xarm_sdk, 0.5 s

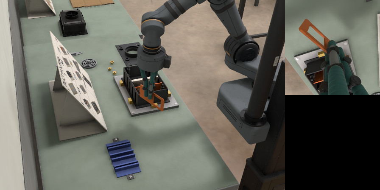R 238 424 167, 1 0 -100, -39 92 0, 8. Base. Camera -756 843 998, 74 -29 -61, -35 -94 2
arm.set_servo_cartesian([238.2, 424.4, 166.6, -179.9, 0.7, -157.0])
arm.set_gripper_position(54)
base.move(0.0, 0.0, 0.0)

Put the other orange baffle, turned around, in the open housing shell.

arm.set_servo_cartesian([238.6, 425.1, 166.7, -179.9, 0.6, -157.0])
arm.set_gripper_position(2)
base.move(59.6, -1.8, 5.2)
